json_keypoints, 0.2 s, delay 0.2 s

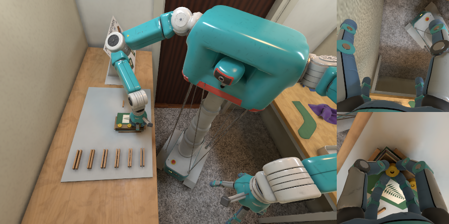R 349 -294 52, 0 0 -100, 50 -87 1, 17, tips 0 -17 122, 15 0 123, 0 14 122, -15 0 123. L 518 180 298, 0 0 -100, 0 -100 0, 126, tips 0 73 123, 73 0 123, 0 -73 123, -73 0 123. Base. Camera 714 -18 793, -57 -20 -79, -48 87 13
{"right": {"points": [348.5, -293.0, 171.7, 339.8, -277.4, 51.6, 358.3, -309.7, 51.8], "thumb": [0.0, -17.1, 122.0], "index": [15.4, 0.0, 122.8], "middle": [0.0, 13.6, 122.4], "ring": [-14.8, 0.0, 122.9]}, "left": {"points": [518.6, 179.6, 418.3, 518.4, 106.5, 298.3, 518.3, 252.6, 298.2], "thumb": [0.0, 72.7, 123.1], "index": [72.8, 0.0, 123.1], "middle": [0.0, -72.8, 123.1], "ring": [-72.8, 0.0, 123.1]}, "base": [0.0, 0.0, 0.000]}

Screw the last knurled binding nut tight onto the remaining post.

{"right": {"points": [348.8, -293.1, 171.4, 354.4, -275.2, 51.4, 342.6, -312.0, 51.5], "thumb": [0.0, -18.9, 122.2], "index": [17.0, 0.0, 122.9], "middle": [0.0, 15.2, 122.6], "ring": [-16.6, 0.0, 123.1]}, "left": {"points": [518.2, 179.5, 418.2, 518.2, 106.4, 298.2, 518.0, 252.5, 298.2]}, "base": [0.1, 0.0, 0.000]}
